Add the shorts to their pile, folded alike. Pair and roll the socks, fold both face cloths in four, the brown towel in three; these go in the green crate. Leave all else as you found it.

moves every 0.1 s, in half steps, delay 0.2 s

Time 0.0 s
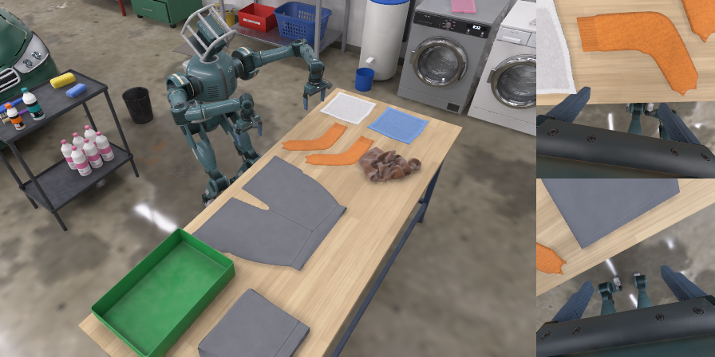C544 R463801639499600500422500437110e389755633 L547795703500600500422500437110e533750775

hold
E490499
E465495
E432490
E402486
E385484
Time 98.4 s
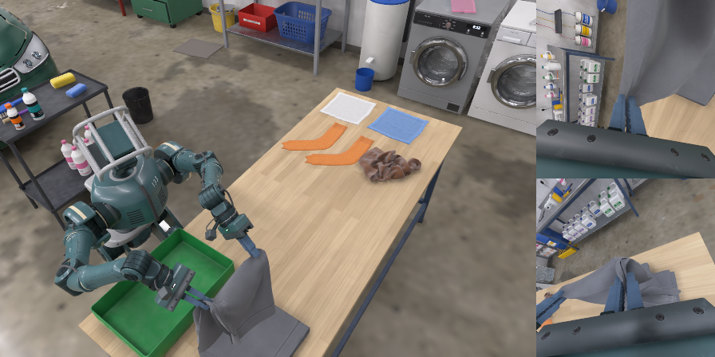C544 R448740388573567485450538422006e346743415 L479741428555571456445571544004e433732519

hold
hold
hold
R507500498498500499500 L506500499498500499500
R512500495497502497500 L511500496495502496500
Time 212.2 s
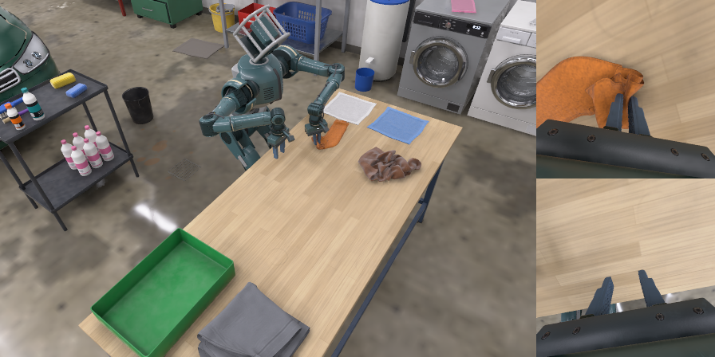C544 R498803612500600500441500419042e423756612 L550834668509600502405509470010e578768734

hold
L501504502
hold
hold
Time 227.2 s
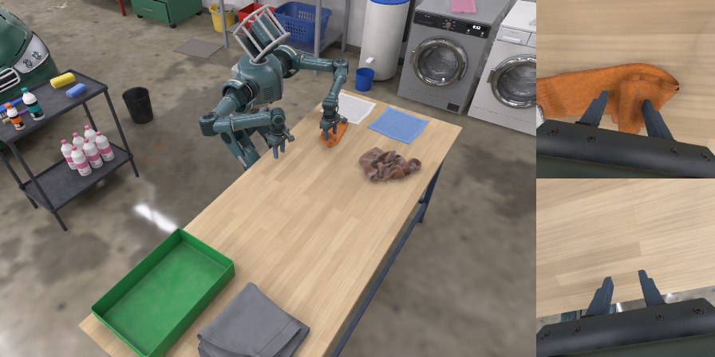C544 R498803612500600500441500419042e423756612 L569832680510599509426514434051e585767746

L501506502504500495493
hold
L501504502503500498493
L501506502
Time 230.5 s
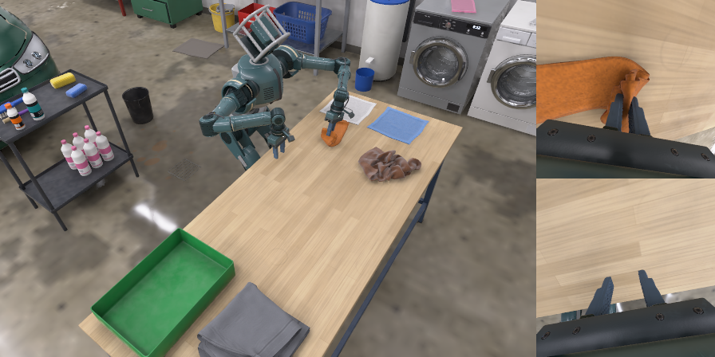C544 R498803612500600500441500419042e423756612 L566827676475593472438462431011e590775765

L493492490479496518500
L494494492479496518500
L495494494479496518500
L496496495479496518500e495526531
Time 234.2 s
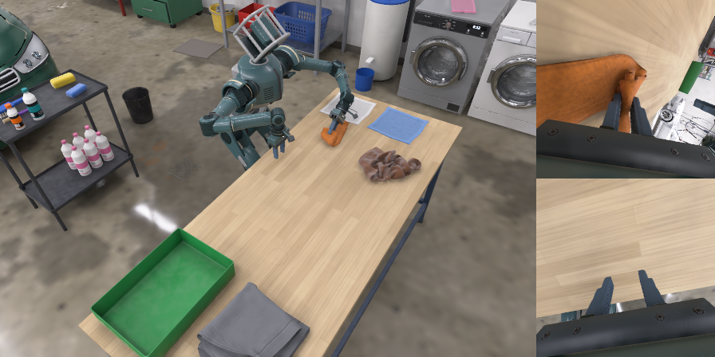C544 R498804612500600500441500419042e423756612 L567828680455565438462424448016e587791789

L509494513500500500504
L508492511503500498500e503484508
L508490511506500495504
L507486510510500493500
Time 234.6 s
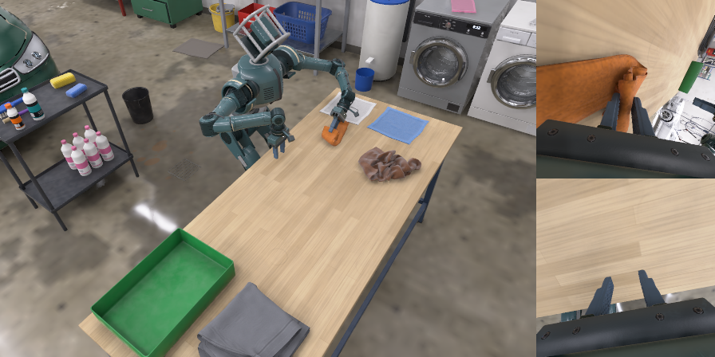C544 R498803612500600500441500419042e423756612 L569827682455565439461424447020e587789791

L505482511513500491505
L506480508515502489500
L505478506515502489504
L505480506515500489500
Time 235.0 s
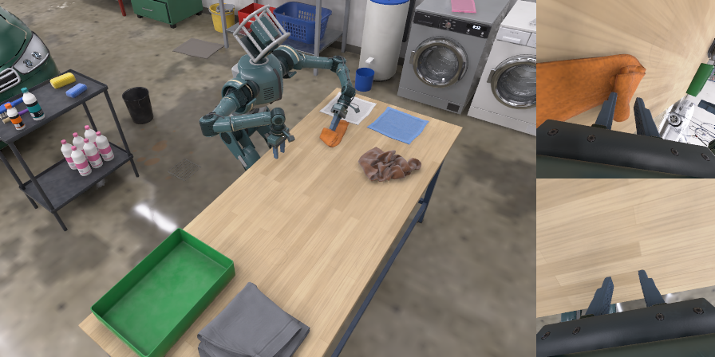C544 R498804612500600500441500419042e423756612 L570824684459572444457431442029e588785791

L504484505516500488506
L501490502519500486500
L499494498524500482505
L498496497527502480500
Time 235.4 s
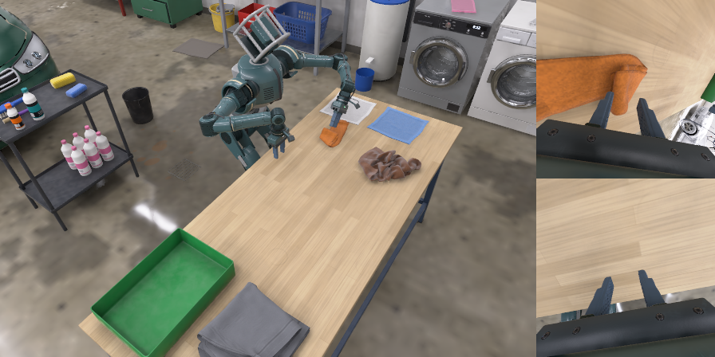C544 R498803612500600500441500419042e423756612 L571820685465581453451442435039e590780787

L496496495527502480505
L496496495526500478500
L495496494526500478505e499462441
L493496490526502481500e494464435
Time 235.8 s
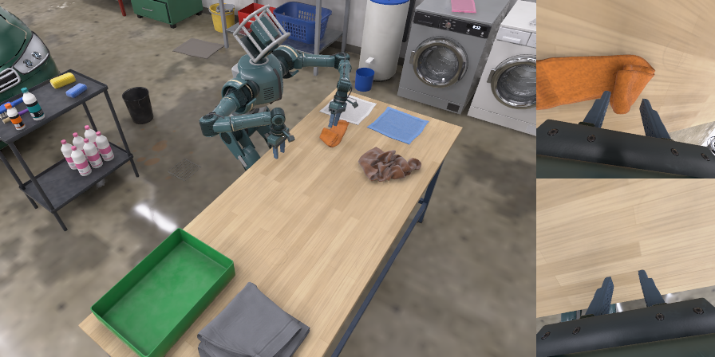C544 R498804612500600500441500419042e423756612 L571819685478593471444464426049e591774777

L493498488526502481504e491470437
L492500489526502481500e487474435
L492500489523502481504e484476437
L492498486521502482500
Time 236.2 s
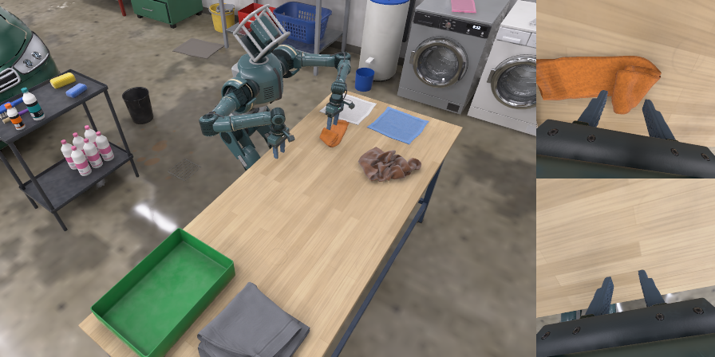C544 R498804612500600500441500419042e423756612 L569818682494600492439490421058e589765760

L491498487523500483504
L489500485523500483500
L489500485519500486504
L489500485519502486500
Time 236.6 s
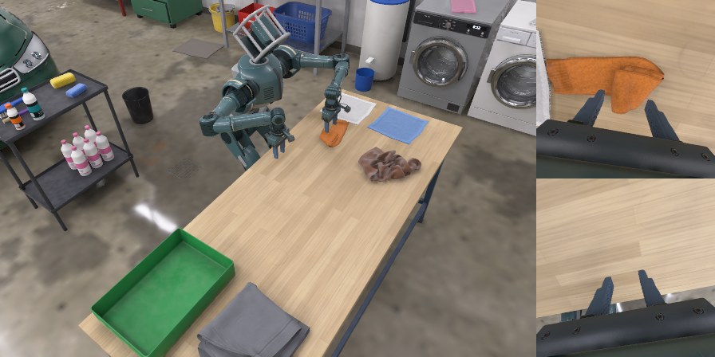C544 R498803612500600500441500419042e423756612 L568818680506600507439509421066e586762750

L489500485517502485500
L493500490
L498500497503500498500
hold
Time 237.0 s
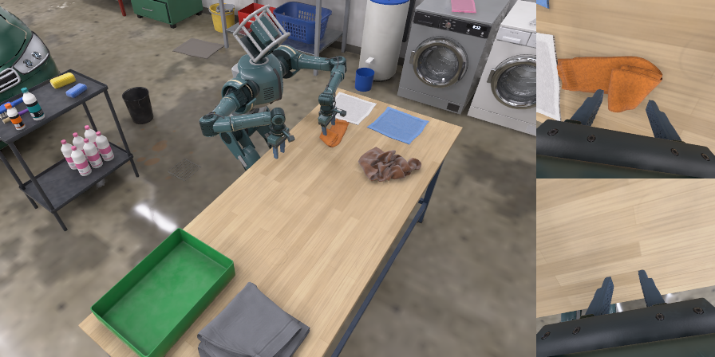C544 R498804612500600500441500419042e423756612 L565818677517597520440526424070e580759737

hold
L498508494500498500496
L497516485500496500491
L495520479498494501500
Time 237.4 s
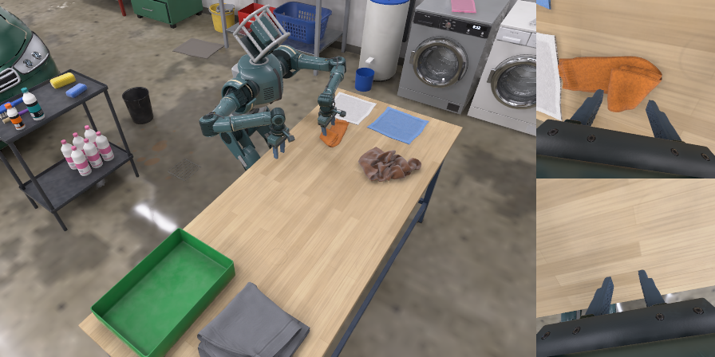C544 R498804612500600500441500419042e423756612 L565818676516596521440526424070e579759737

L493522478498494501493
L495528479500492500500
L495530484500492500500
L497528492500494500500
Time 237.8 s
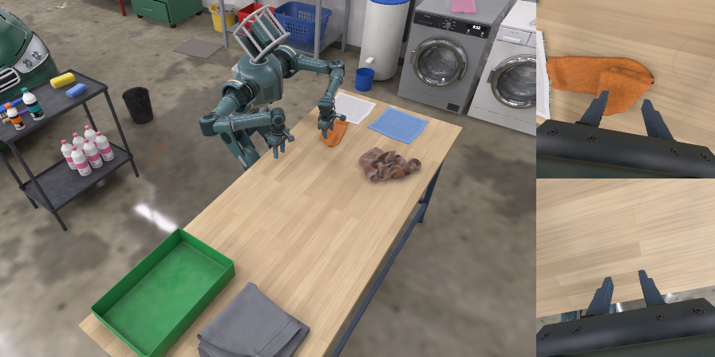C544 R498803612500600500441500419042e423756612 L564822672515597521443526422055e577762733

L499528498
L500526500
L500524500
L500522500e499506498
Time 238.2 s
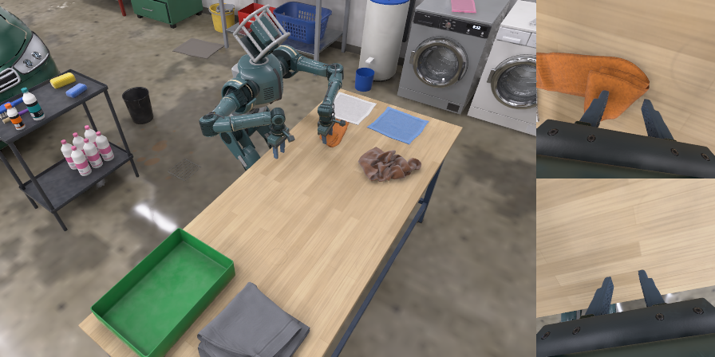C544 R498804612500600500441500419042e423756612 L564829671514597522446526420055e576766730

L501518502e500504500
Le500498500
hold
hold
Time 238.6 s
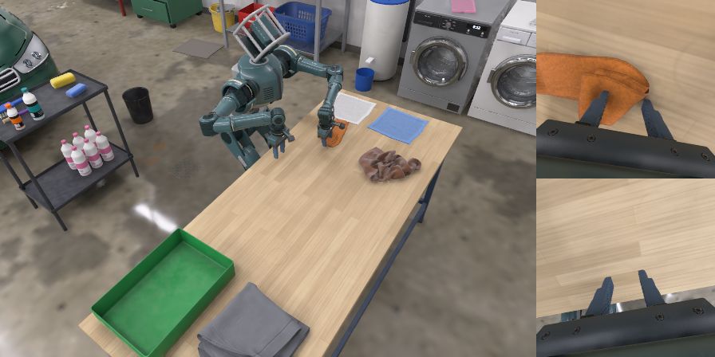C544 R498804612500600500441500419042e423756612 L564833671514597522446526420055e576767730

hold
L500502500
hold
L500504500
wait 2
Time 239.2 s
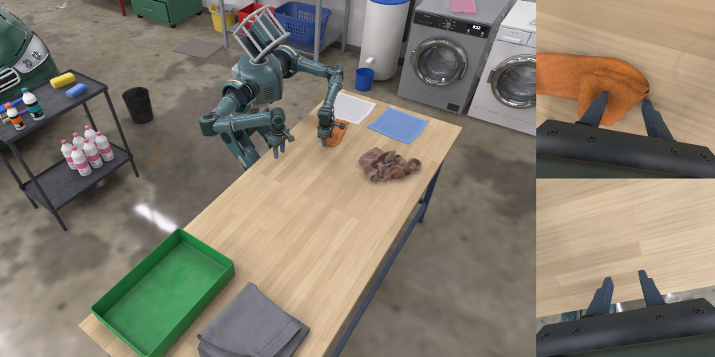C544 R498804612500600500441500419042e423756612 L564833671514597522446526420055e576767730

L500504500
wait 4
L500504500500498500494
L501504502
L502502503500500500492
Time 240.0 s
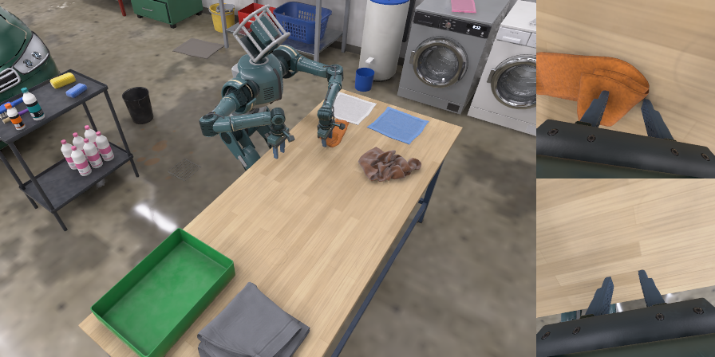C544 R498803612500600500441500419042e423756612 L564833671514597522446526420054e576767730

L505502506
L504502505500500500494
L502502503
L502502503500500500494
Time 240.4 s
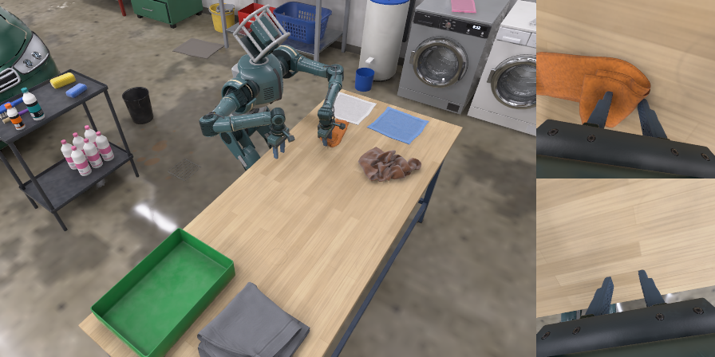C544 R498804612500600500441500419042e423756612 L564834672514597521447526419039e576768731

L502504503
L502504503500500500494
L504502505
L504502505498500501494
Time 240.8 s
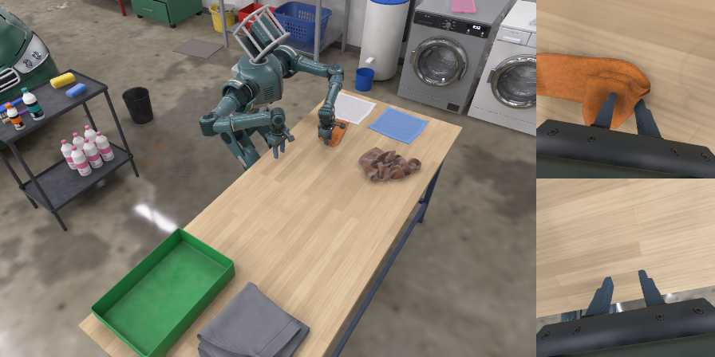C544 R498803612500600500441500419042e423756612 L565834672515597522447526419028e577768732

L504504505
L502504503501500502493
L502504503
L502504503500500500494
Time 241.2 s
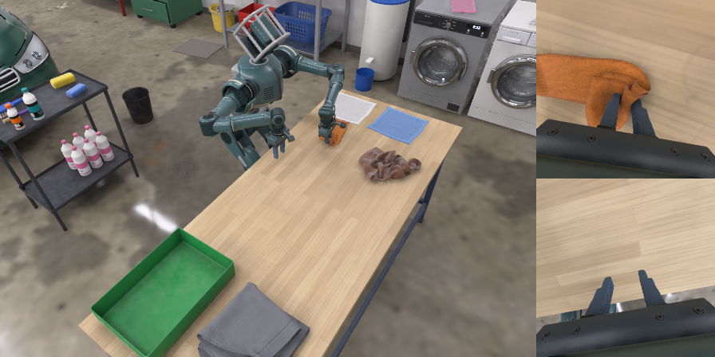C544 R498803612500600500441500419042e423756612 L566834673514597521447526419017e578767733

L504504505
L505504506498500501497
hold
hold
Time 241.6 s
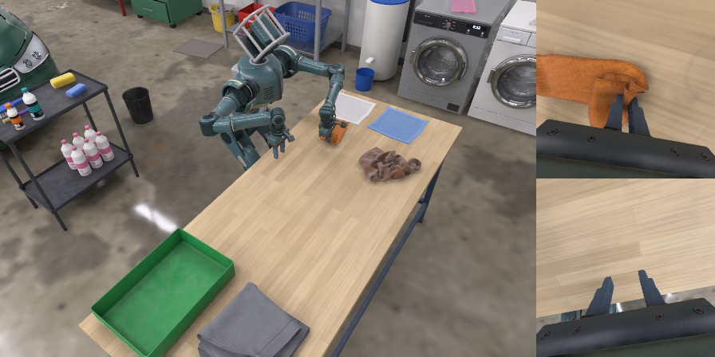C544 R498804612500600500441500419042e423756612 L566834674514597522447526419008e578767733

hold
L500506503
hold
hold
hold
L501504502
hold
hold
hold
L501506502
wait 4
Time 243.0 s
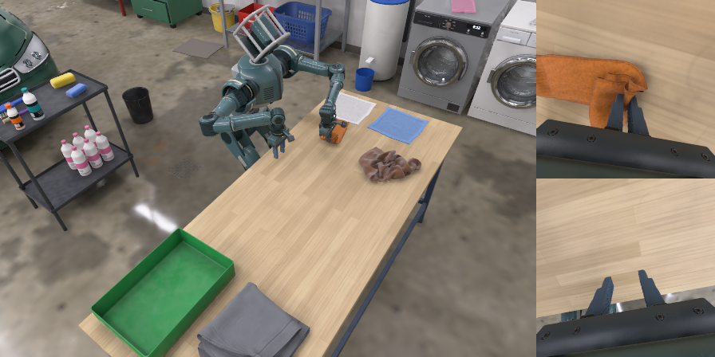C544 R498803612500600500441500419042e423756612 L566834674514597521447525419008e578767734

hold
hold
hold
hold
L501504502
hold
hold
hold
hold
hold
hold
hold
hold
hold
L500506500
hold
hold
L501504502
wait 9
L501506502
hold
hold
hold
L501504502
hold
hold
hold
hold
hold
hold
hold
L500496500495500504500
L501492502490500507500
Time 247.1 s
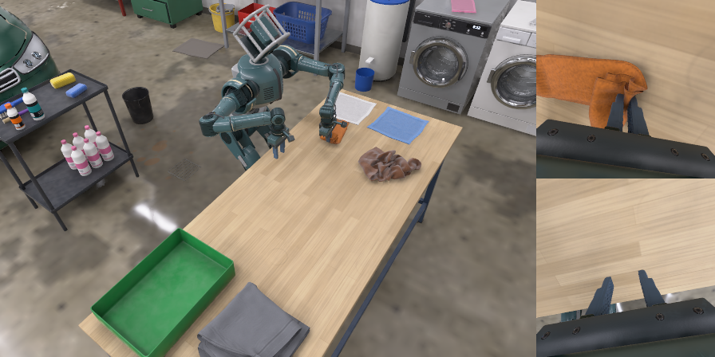C544 R498803612500600500441500419042e423756612 L566833674514597521447525419008e578767734

L502490503485500511500
L501488504484500512500
L502486503484500512500
L501486502484500512500
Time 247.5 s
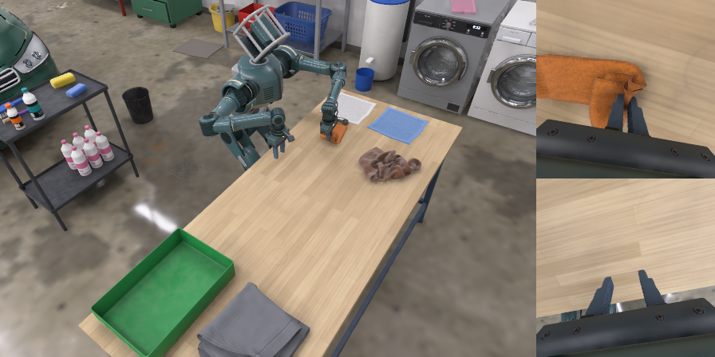C544 R498804612500600500441500419042e423756612 L567832675509599513446516418008e581767738

L502486503484500512500
L504486505481500511500
L505486506478498514500
L506484508476498515500
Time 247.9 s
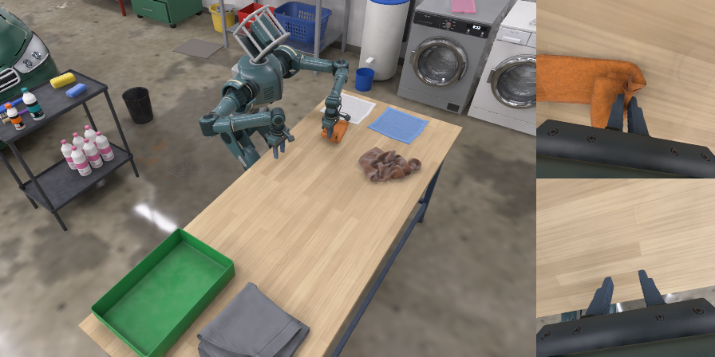C544 R498803612500600500441500419042e423756612 L567828676499600499445498417008e586768749

L507484510476500515500
L508486514477500517500
L508490514476498518500e512514563
L511490515475498516500
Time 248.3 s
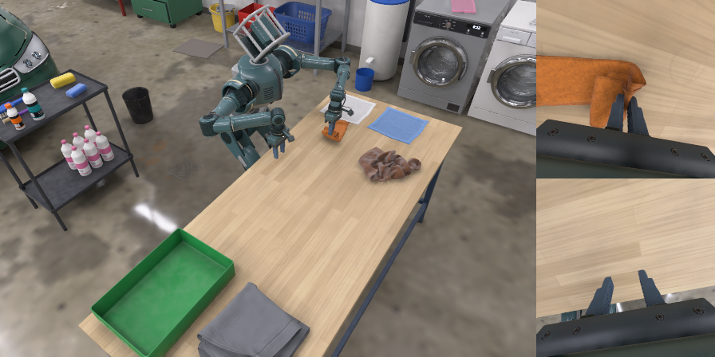C544 R498803612500600500441500419042e423756612 L568825677489598483446480418008e589770758

L510492517475498516500
L510492517476498515500
L510494517478498514500
L511494519476498515500
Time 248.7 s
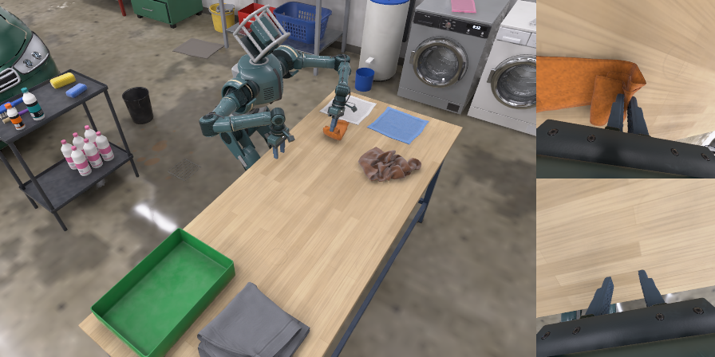C544 R498803612500600500441500419042e423756612 L570824681478591465451459423008e591774773

L513496521476498515500
L513496521478500514500
L511498519481500514500
L510500520482498513500
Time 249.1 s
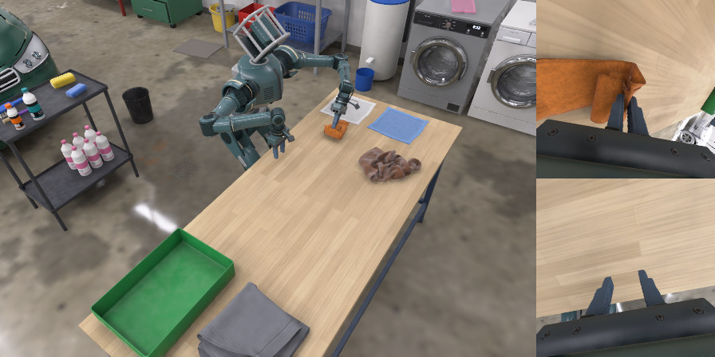C544 R498803612500600500441500419042e423756612 L573822685469581450458441431008e590779786

L510504520486498508500
L511506519489498505500
L511508519490500507500
L511508519492500506500
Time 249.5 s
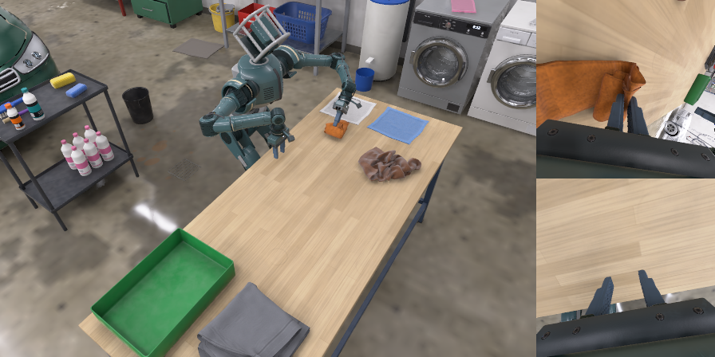C544 R498803612500600500441500419042e423756612 L575823689464572440463430439008e588783796

L509508516492498506500
L508510514492498506500
L508510514
L505510511
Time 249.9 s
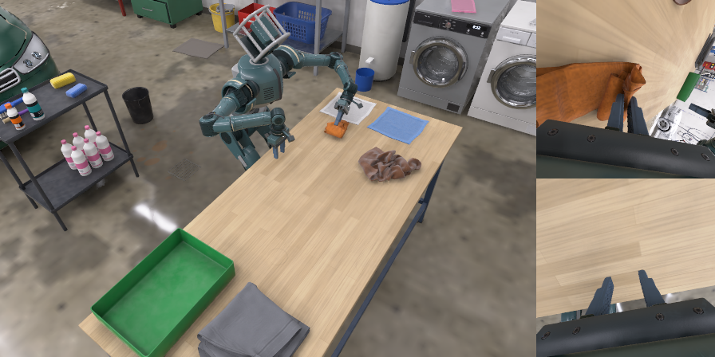C544 R498804612500600500441500419042e423756612 L577824693461566436467425443008e585785802

L504510509
L505510511500498500500
L505510511
L503512508
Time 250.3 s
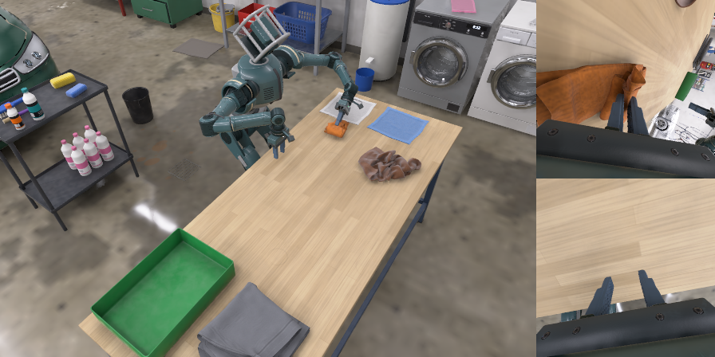C544 R498804612500600500441500419042e423756612 L579827696461565434468424444008e584786805

L504512505
L504510505500498500500
L502506503
hold
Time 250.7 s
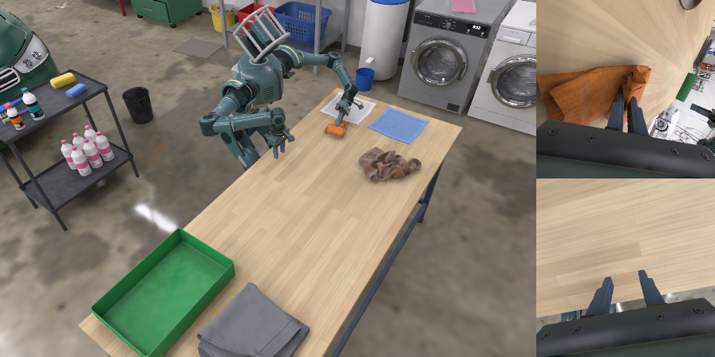C544 R498804612500600500441500419042e423756612 L579829697462565434468424444008e583787806

hold
hold
L500500500500500500497
L500500500500500500504
L500500500500500500509
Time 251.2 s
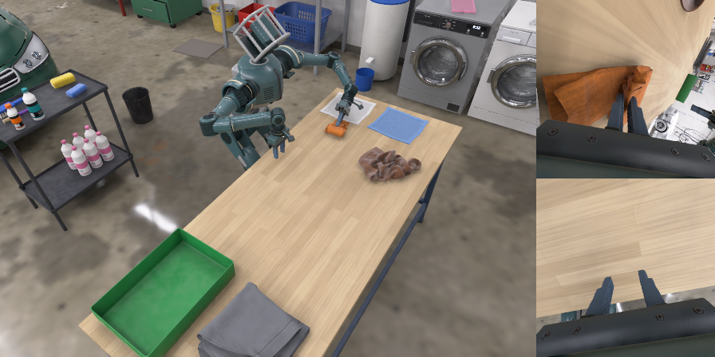C544 R498804612500600500441500419042e423756612 L580829698462565434468424443007e583787807

L501500502
L501500502500500500510
L501498502
L501498502498500501496
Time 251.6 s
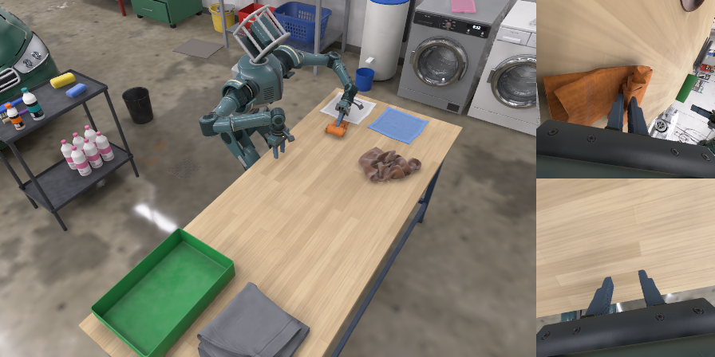C544 R498804612500600500441500419042e423756612 L580829698462565434468424443017e583787807

L501498502
L502500503
L504498505
L504496505500500500503
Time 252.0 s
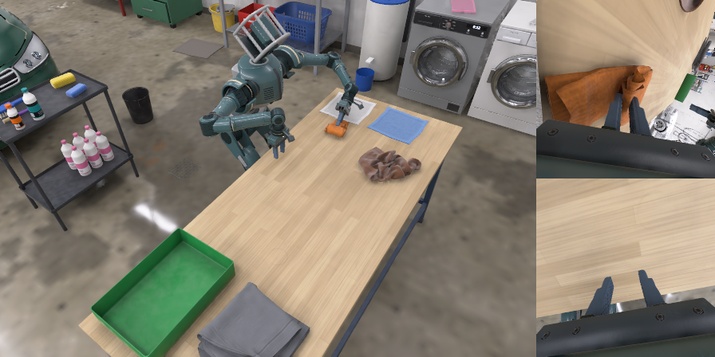C544 R498804612500600500441500419042e423756612 L580829698462564433469423444013e583787807

L506496508
L508496511
L509496516e497490512
L509494516e498484511
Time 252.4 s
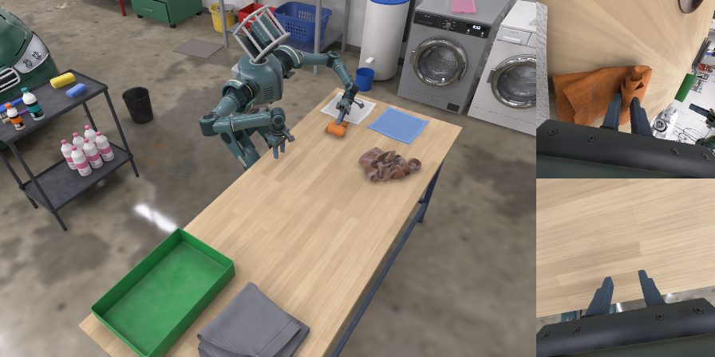C544 R498804612500600500441500419042e423756612 L581828700462564433469423444016e583786808

L508492514502500499500e499488508
L505490511503500498507
L504486509508500494500
L505482506515502489511
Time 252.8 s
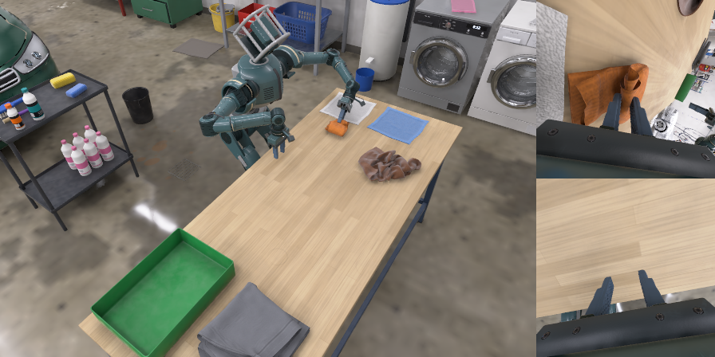C544 R498804612500600500441500419042e423756612 L583827703462565434469424443016e582784811

L501480504517502490500
L501476504519502491505
L501478504517502490500
L501480502519502489506
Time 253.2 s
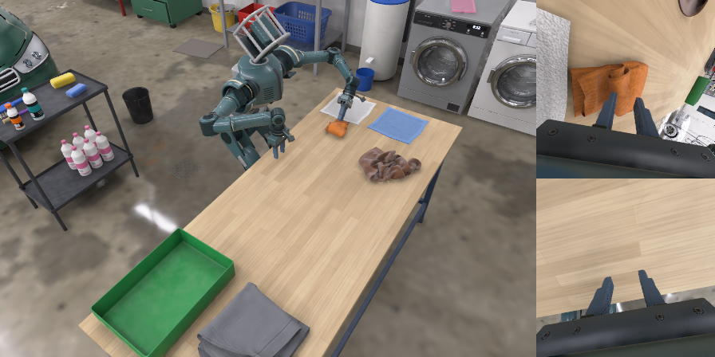C544 R498804612500600500441500419042e423756612 L584823704466574441463432436032e583781810

L500486500522502489500
L499492498523500488505
L498496497527500483500
L496496495529502482505
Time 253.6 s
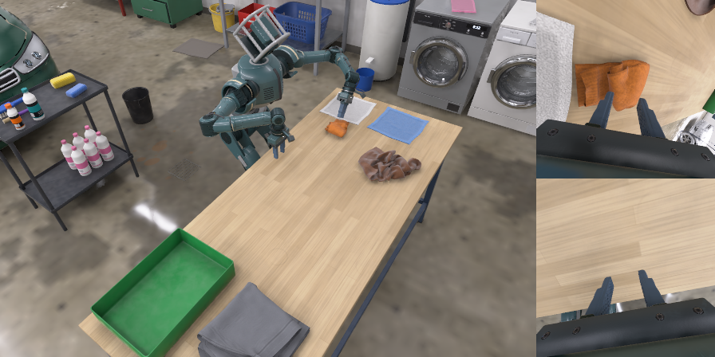C544 R498804612500600500441500419042e423756612 L584819704472584454457446427043e586778805

L495498494530502483500
L496498491530500483505
L495498489529500482500
L493496488527500483504
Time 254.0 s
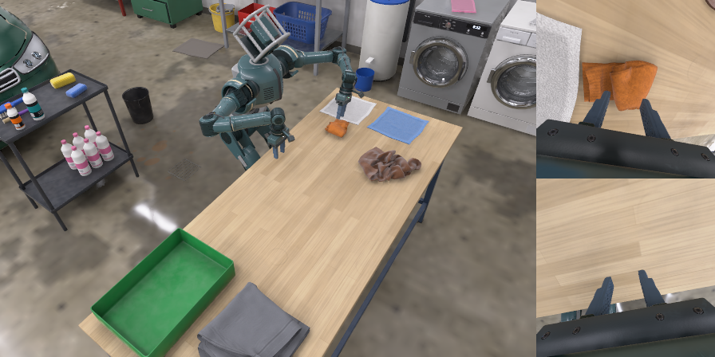C544 R498803612500600500441500419042e423756612 L583818703485596476451472418054e590773791

L493498488525500484500
L491500487525500484504
L491500484524502485500e499474434
L491498484525502487504
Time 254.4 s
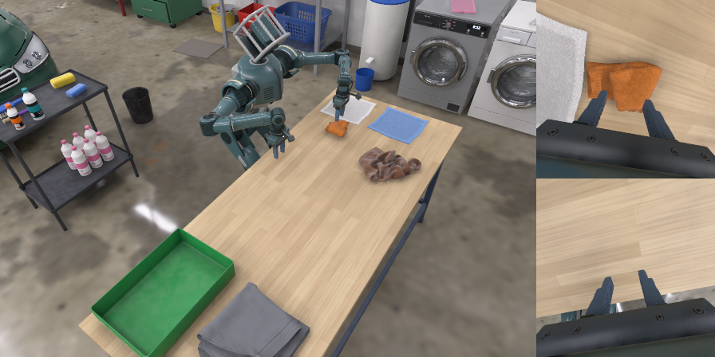C544 R498804612500600500441500419042e423756612 L582818701496600493449492414062e591770781

L491498484525500487500
L489500485522500486503
L489500485521502487500
L492502486517500490500e488484449
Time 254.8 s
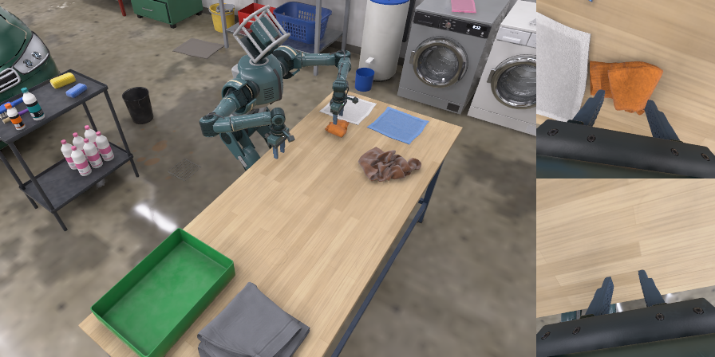C544 R498803612500600500441500419042e423757612 L580817697507599512449513415069e591765766

L495500489510500493500e491484467
Le496490488
hold
L501502502500500500500
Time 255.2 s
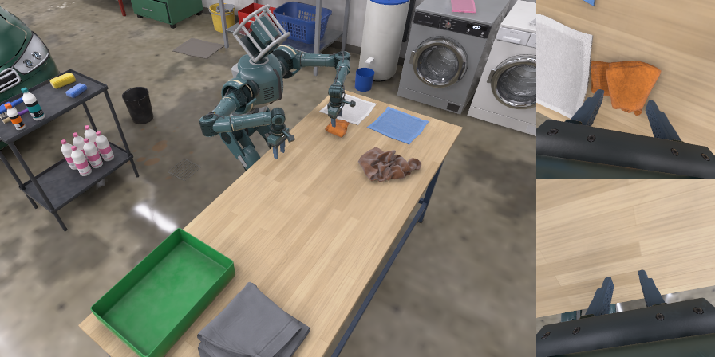C544 R498804612500600500441500419042e423756612 L578817695514597522450526418069e588762756

L500502500
L496508495
L496518491498498501500
L496526488498496501500
